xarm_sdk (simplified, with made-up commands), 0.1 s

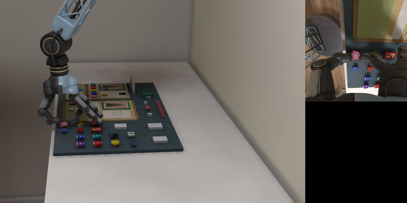R 402 62 877, 6 -1 -100, 99 -13 6, 16, tips 0 -22 158, 30 119 162, 0 18 160, -30 118 163. Camera 249 -1532 1542, 26 90 -34, 96 -27 3
arm.set_servo_cartesian([401.6, 62.3, 876.9, 176.5, 0.0, 82.3])
arm.set_gripper_position(91)
arm.move_thumb(0.0, -22.2, 158.1)
arm.move_index(30.3, 119.0, 161.6)
arm.move_middle(0.0, 17.5, 160.2)
arm.move_ring(-30.3, 118.3, 162.6)

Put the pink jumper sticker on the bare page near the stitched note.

arm.set_servo_cartesian([401.6, 62.3, 876.9, 176.5, 0.0, 82.4])
arm.set_gripper_position(76)
arm.move_thumb(0.0, -21.0, 157.8)
arm.move_index(30.3, 118.8, 161.6)
arm.move_middle(0.0, 16.0, 160.0)
arm.move_ring(-30.3, 121.9, 159.4)
